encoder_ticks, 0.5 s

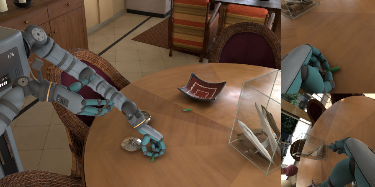R joints 64 37 -63 135 -162 72 -15, 461 36 369, 43 90 -8, 83 -42 -37, 96, tips 15 -12 123, 21 106 124, 4 106 125, -13 107 122, -28 104 102. L joints 36 30 -44 64 33 -35 58, 592 186 -3, 18 -43 -88, -92 -38 0, 0, tips 18 -35 106, 19 -55 107, 6 -43 71, -10 -40 63, -21 -39 57. Torso joints 732. Camera 882 -593 846, -34 76 -55, 91 42 1
2772,2466,1328,3579,209,2867,1876,96,15,-12,123,21,106,124,4,106,125,-13,107,122,-28,104,102,2455,2388,1549,2771,2426,1651,2705,0,18,-35,106,19,-55,107,6,-43,71,-10,-40,63,-21,-39,57,732

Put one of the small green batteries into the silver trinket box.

2770,2467,1327,3580,205,2866,1877,96,15,-12,123,21,106,124,4,106,125,-13,107,122,-28,104,102,2484,2531,1523,2969,2474,1462,2690,0,18,-39,104,19,-52,106,6,-43,66,-10,-41,59,-21,-40,53,733
